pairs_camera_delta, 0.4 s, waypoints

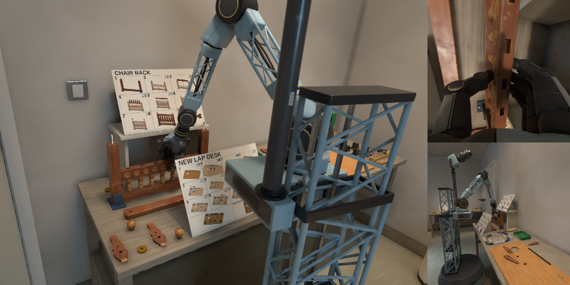R -214 106 1355, -37 80 47, -51 -60 62, 21, tips 0 -21 173, 30 25 179, 0 23 179, -30 22 178. Base. Camera 1469, 6 -93 -35

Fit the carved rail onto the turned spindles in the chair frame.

position x=-1 y=+0 z=+1 rotation rx=+0.1 ry=-0.3 rz=+0.9 grip=+4 thumb thumb_x=+0 thumb_y=-3 thumb_z=+0 index index_x=+0 index_y=+3 index_z=+0 middle middle_x=+0 middle_y=+3 middle_z=+0 ring ring_x=+0 ring_y=+3 ring_z=+0
